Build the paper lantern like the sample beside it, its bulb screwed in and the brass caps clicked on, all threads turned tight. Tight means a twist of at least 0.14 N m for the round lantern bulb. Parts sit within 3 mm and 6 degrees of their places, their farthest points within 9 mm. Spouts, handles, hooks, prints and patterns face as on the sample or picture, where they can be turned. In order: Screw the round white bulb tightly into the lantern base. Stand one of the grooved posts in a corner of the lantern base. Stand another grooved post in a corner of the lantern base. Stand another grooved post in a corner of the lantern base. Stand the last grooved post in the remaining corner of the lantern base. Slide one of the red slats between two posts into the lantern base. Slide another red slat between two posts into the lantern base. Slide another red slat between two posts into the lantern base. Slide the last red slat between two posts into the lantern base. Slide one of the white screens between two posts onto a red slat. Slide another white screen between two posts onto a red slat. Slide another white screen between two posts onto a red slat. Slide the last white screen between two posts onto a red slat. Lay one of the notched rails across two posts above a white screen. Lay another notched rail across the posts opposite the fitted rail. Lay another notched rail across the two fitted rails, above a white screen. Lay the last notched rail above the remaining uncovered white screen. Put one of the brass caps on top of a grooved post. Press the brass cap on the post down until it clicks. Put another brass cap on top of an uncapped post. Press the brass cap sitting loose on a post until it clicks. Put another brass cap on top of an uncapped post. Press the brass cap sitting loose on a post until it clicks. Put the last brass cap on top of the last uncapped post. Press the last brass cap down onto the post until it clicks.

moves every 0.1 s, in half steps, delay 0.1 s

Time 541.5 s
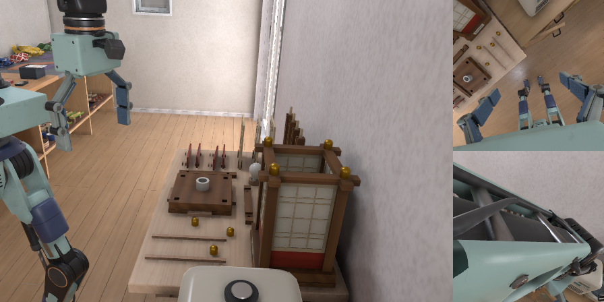C524 R443564402500600500456500410138e378450443

hold
R500494500
R500482500e500482500
R500472500e502468499
R500472500e502468499
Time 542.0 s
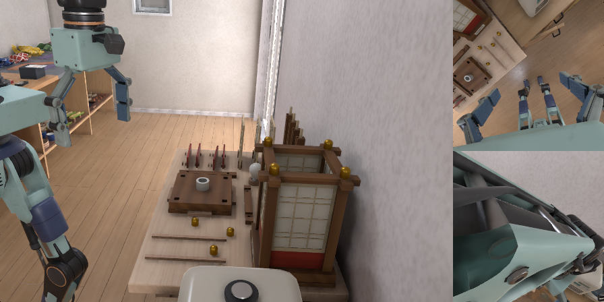C524 R443560402500600500456500410138e378447443

R500486500e502484499
hold
hold
hold
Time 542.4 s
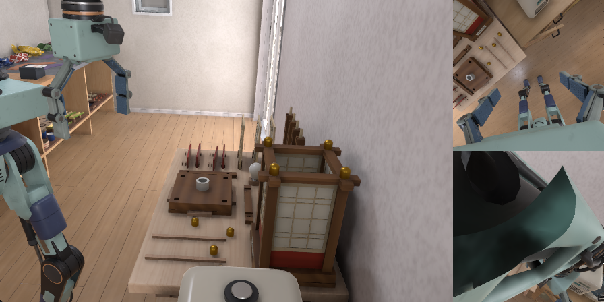C524 R443558402500600500456500410138e378445443

hold
B500501501
B503504504
B506509510
B510514518
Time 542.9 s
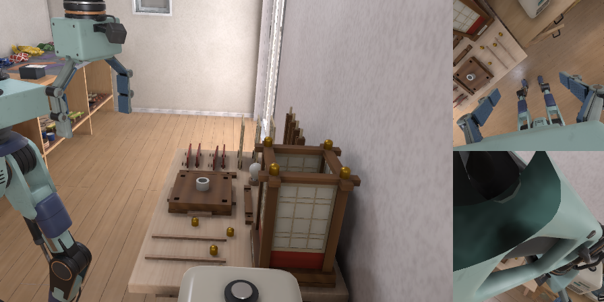C524 R446558405501600500458500409138e380445445

B513520524
B517525530
B519528534
B521532538
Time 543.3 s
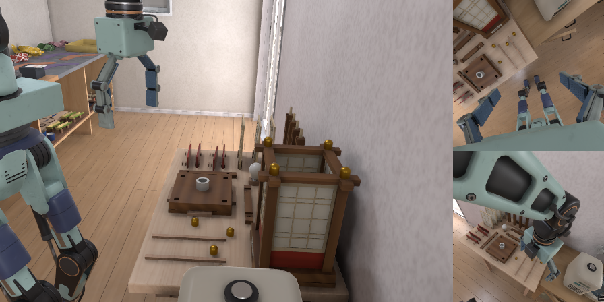C524 R461558421500600500466500406138e392445455

B523535541
B523536543
B523536543
B523536543
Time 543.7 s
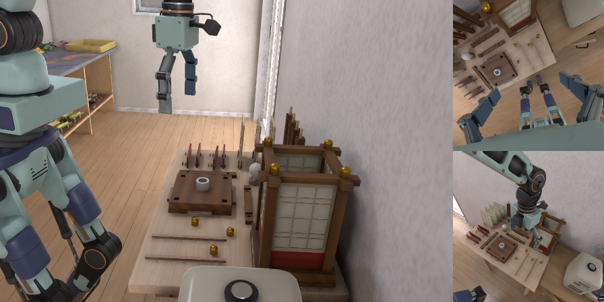C524 R481558447500600500478500402138e409445472

B523535542
B522533540
B520530536
B517526532
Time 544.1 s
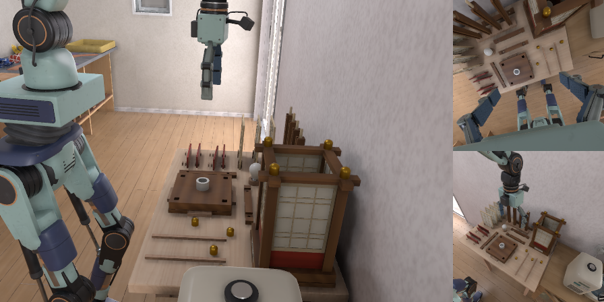C524 R497558474500600500490500400138e422445490

B515522527
B512518521
B508512514
B504506508
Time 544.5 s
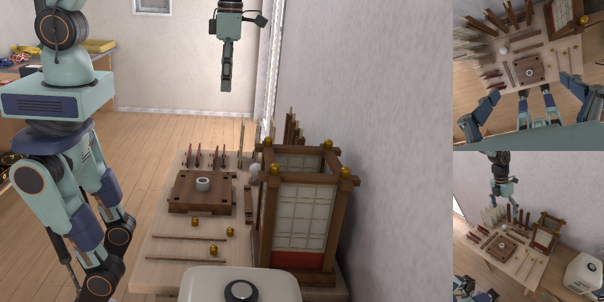C524 R504558489500600500497500400138e428445500

hold
hold
hold
hold
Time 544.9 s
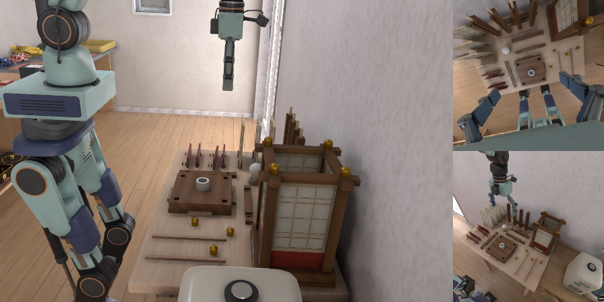C524 R504558490500600500498500400138e428445501

hold
R510512508500486500500
R518528519500470500500
R532556530500452500500
R538578538500438500460
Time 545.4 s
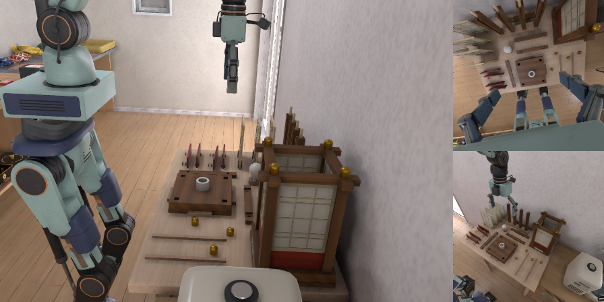C524 R507563493500600500514500401138e434448501

R543592542500432500460
R543598542500430500460
R543600542502430499460
R541598543501432497460
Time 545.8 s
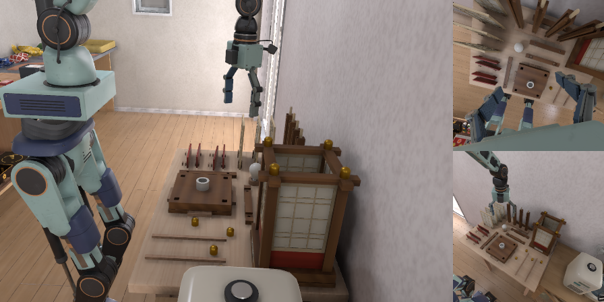C524 R516583502499600500561500421112e451459500

R542600545501432497467
R542600545501432497500
R543604542502432499500
R539602539502436499500
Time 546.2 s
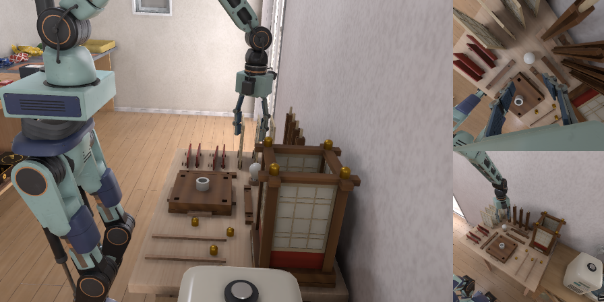C524 R525606511499600500593501463072e467476501

R528584528501456497500
R516562516501474497500
R509532507
R503510501501498497500
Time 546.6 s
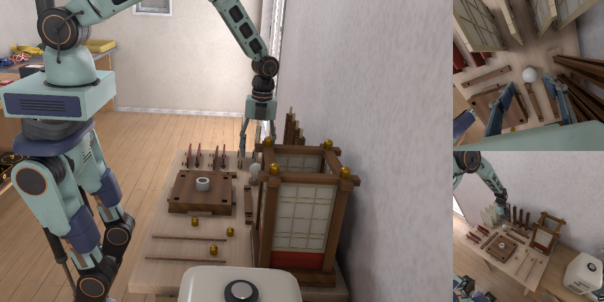C524 R531622517499600500600501492072e474488501

hold
hold
hold
hold
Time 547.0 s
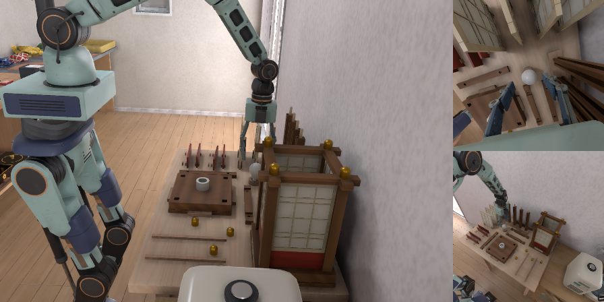C524 R531623517500600500600500492072e474487501

R502526499
R502552499
R502558499
R502546499
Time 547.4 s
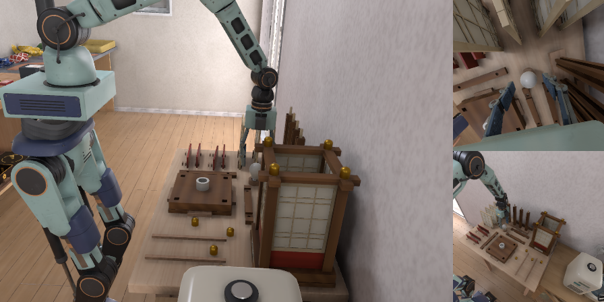C524 R531631516500600500600500492072e477494502

R499528498
hold
R500500500
R500498500499500498466
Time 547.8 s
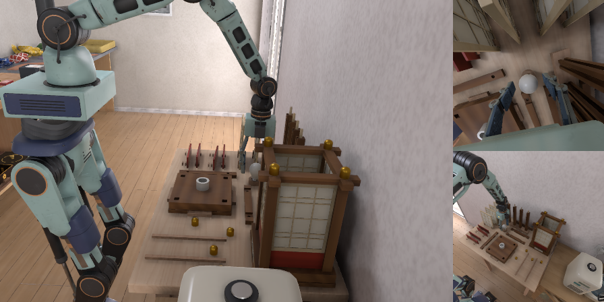C524 R531635516500600500600500492072e478496502

hold
R500500500
hold
hold
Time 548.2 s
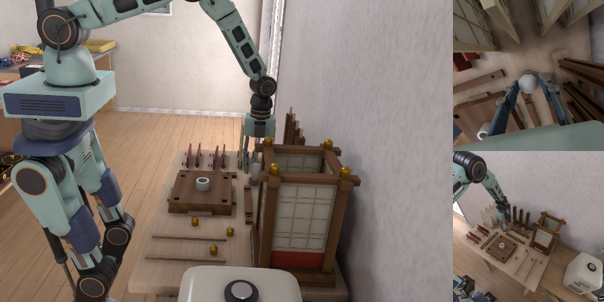C524 R531635516501600500600499492043e478496502

hold
R500500500500500500493
hold
hold
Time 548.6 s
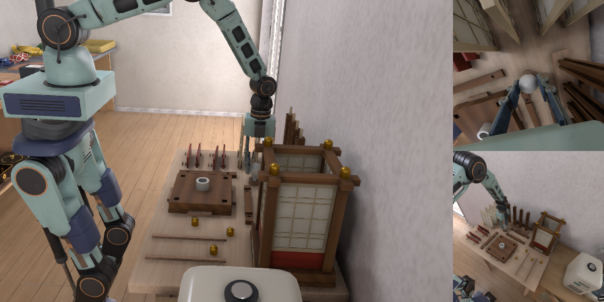C524 R531635516501600500600499492042e478496502

hold
hold
R500476500
R495452496500498500500
R471436482500484500500
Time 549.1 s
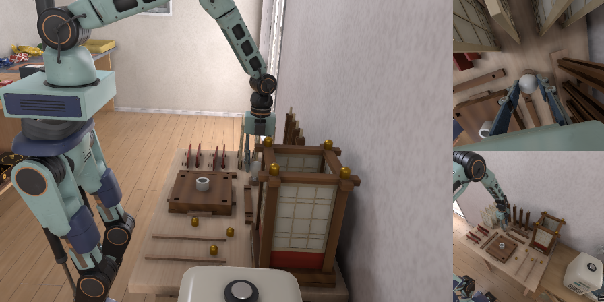C524 R531630516501600500600499492042e476492502

R442434465499468503500
R421446452499456503500
R408462443501448502500
R409474444501448502500
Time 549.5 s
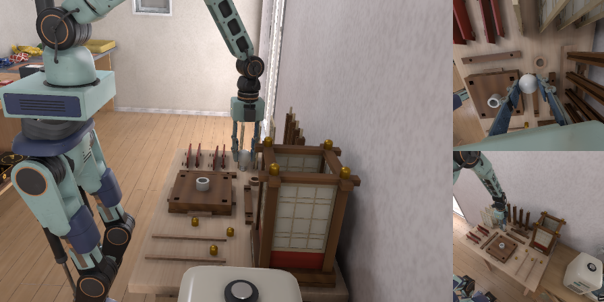C524 R515618506501600500597499523042e466476492

R413480447499452503500
R409486444499450503500
R405490442501446502500
R423504452501456502500
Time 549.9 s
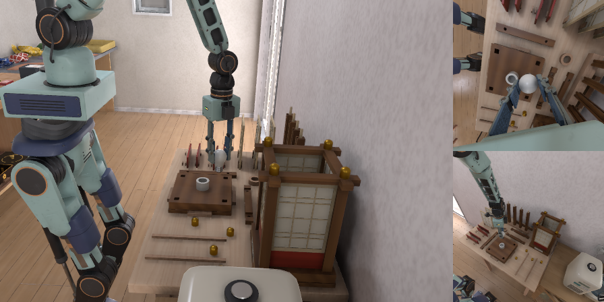C524 R495614494501600500581499559042e456466482

R453518472499474503500
R480518489498488501500
hold
R500500500500500500500
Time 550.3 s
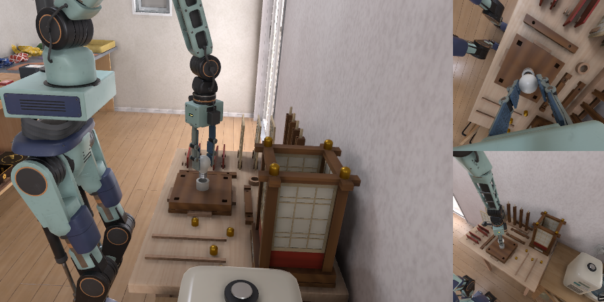C524 R488617490501600500573500569042e456466480

hold
hold
R500506500
R501512497
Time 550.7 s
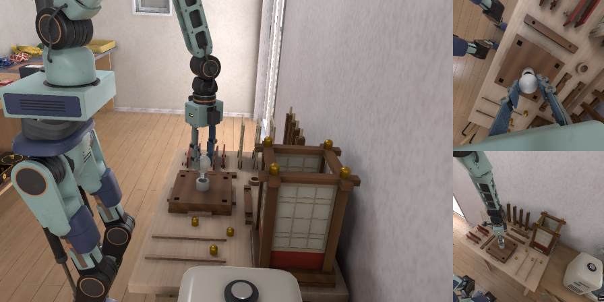C524 R488618490500600500573500569042e456467479

R501514497
R500512500
R500512500
R500510500
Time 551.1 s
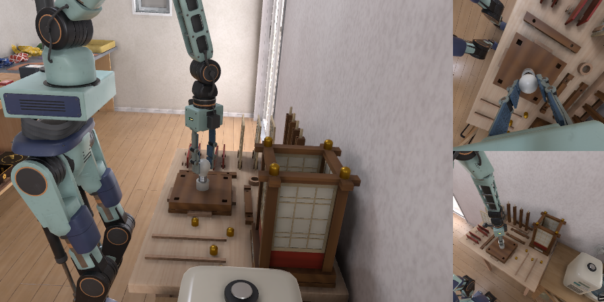C524 R488621490500600500573500569042e458469480

R500506500
R500504500498502501500
hold
hold
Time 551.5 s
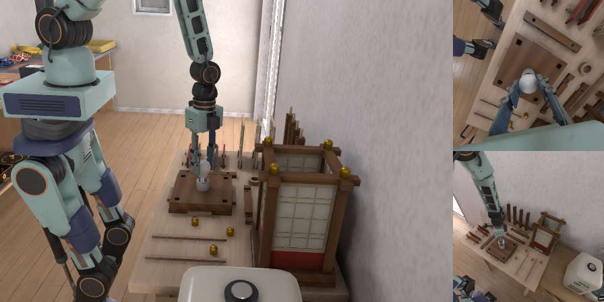C524 R488621490500600500573500568042e459469480

R500504500500526500500
R500504500500556500500
R500504500500578500500
R500504500500596500500
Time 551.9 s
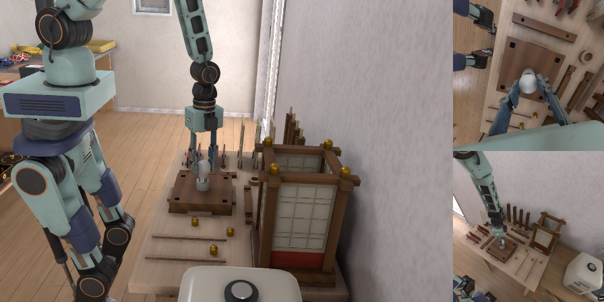C524 R488621490501600500589500545042e459469482

R500504500500602500500
R498504501500604500500
R497504499498606501500
R497504499498604501500
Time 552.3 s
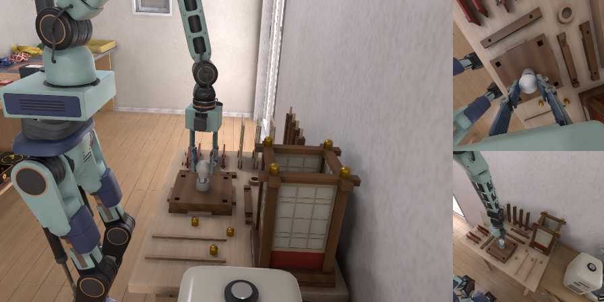C524 R488621490501600500592499461042e460468490

R497504499500604500500
R497504499500604500500
R497504499500606500500e507504535
R498504501500604500500
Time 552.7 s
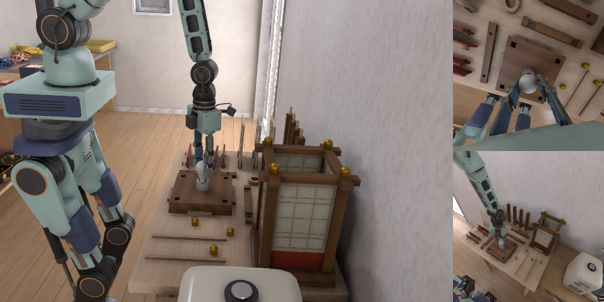C524 R488621490501600500547500412042e461468494

R498504501500606500500
R498504501500604500500
R498504501500604500500
R498504501500604500500
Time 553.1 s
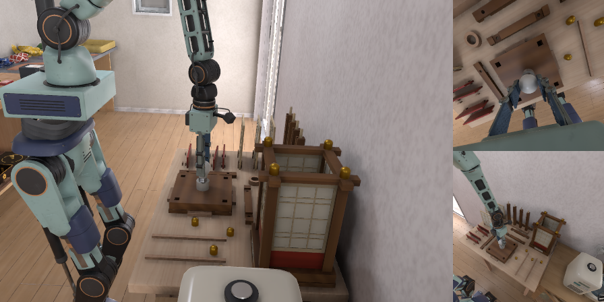C524 R488621490501600500461500408042e462469503

R498504501500606500500
R498504501500606500500
R498504501500604500500
R498504501500606500500
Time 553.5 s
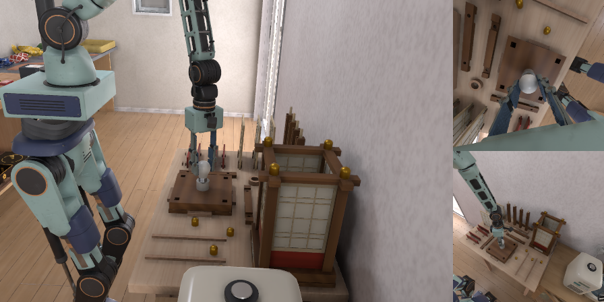C524 R488622490500600500407500463042e462470511

R498504501500606500500
R498504501500604500500
R498504501500604500500
R498504501500602500500
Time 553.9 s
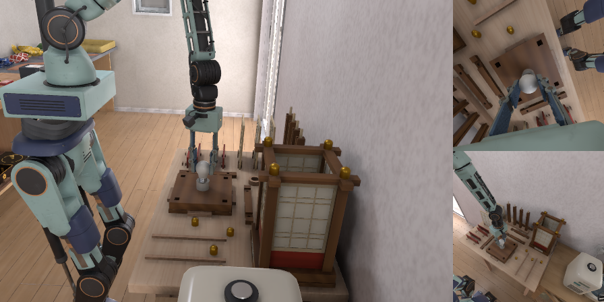C524 R488622490500600500408500540042e463473520

R500502500500588500500
R500502500498568501500e500516535
R500502500498540501500
hold
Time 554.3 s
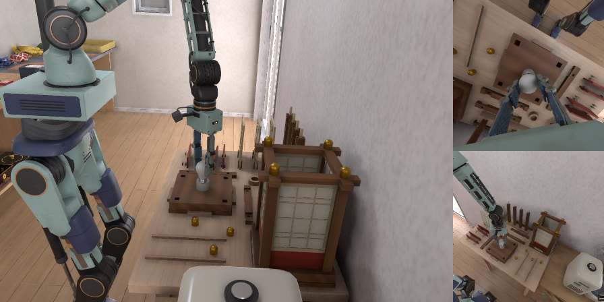C524 R488622490500600500439500579042e463476526

hold
R500502500500500500514
hold
hold
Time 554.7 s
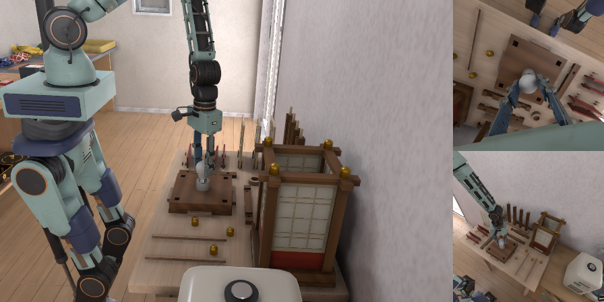C524 R488622490500600500440500580048e463476526

hold
R498500501500496500500
R498500501500474500500
R500500500500448500500
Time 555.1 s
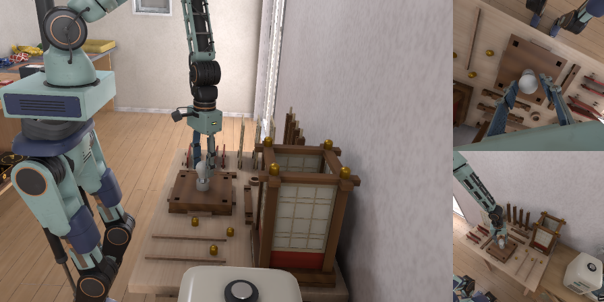C524 R488622490500600500433500574056e463476525

R500500500500422500500
R500500500500404500500e499486466
R500500500500398500500
R498500501500398500500
